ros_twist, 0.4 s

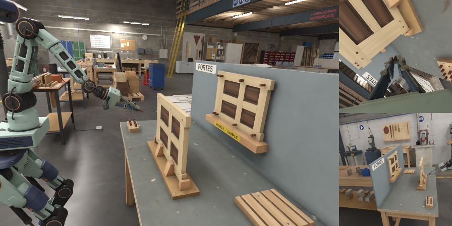R 612 -49 245, 88 7 -48, -47 34 -82, 12. Base. Camera 463 -1147 564, 30 91 -30, 95 -30 4

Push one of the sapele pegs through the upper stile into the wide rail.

twist: {linear: {x: 0.097, y: -0.120, z: 0.131}, angular: {x: -0.63, y: -0.91, z: 0.08}}
gripper: {position: 0.000}
cmd_vel: {linear: {x: 0.000, y: 0.000}, angular: {z: 0.000}}
